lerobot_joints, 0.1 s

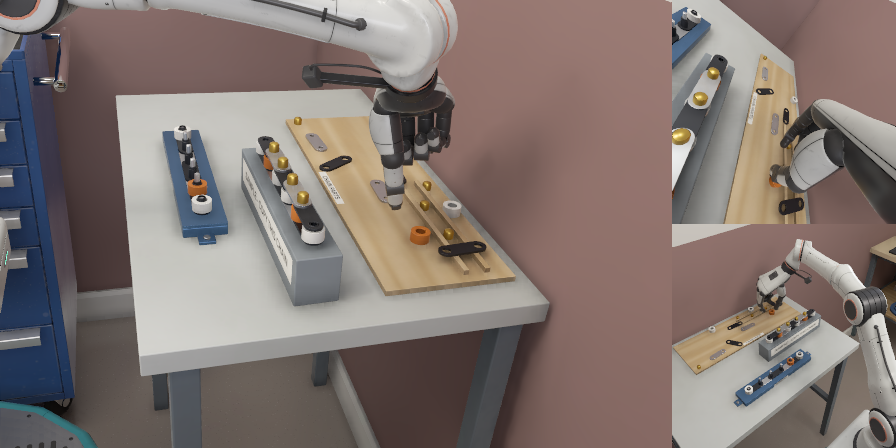R joints 19 38 60 11 91 -124, 746 -100 930, 12 -5 -99, 38 93 0, 21, tips 21 37 176, 22 97 178, 9 61 105, -14 57 94, -31 56 84. Torso joints 364. Base. Camera 373 -928 1392, 28 81 -51, 96 -28 8
{"j1.pos": 19.4, "j2.pos": 37.7, "j3.pos": 60.1, "j4.pos": 11.0, "j5.pos": 90.6, "j6.pos": -124.1, "grip.pos": 15, "thumb_x.pos": 21.2, "thumb_y.pos": 37.0, "thumb_z.pos": 176.4, "index_x.pos": 21.6, "index_y.pos": 96.8, "index_z.pos": 178.2, "middle_x.pos": 8.9, "middle_y.pos": 61.4, "middle_z.pos": 104.7, "ring_x.pos": -14.2, "ring_y.pos": 57.3, "ring_z.pos": 93.6, "little_x.pos": -30.6, "little_y.pos": 55.8, "little_z.pos": 84.3, "t1.pos": 363.5, "forward.pos": 0.0, "left.pos": 0.0, "turn_left.pos": 0.0}

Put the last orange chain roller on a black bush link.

{"j1.pos": 21.1, "j2.pos": 45.5, "j3.pos": 50.0, "j4.pos": 9.4, "j5.pos": 94.4, "j6.pos": -127.5, "grip.pos": 15, "thumb_x.pos": 21.4, "thumb_y.pos": 36.9, "thumb_z.pos": 176.4, "index_x.pos": 21.6, "index_y.pos": 96.6, "index_z.pos": 178.1, "middle_x.pos": 8.8, "middle_y.pos": 61.7, "middle_z.pos": 105.0, "ring_x.pos": -14.3, "ring_y.pos": 57.3, "ring_z.pos": 93.6, "little_x.pos": -30.2, "little_y.pos": 55.8, "little_z.pos": 84.4, "t1.pos": 363.5, "forward.pos": 0.1, "left.pos": 0.1, "turn_left.pos": 0.0}
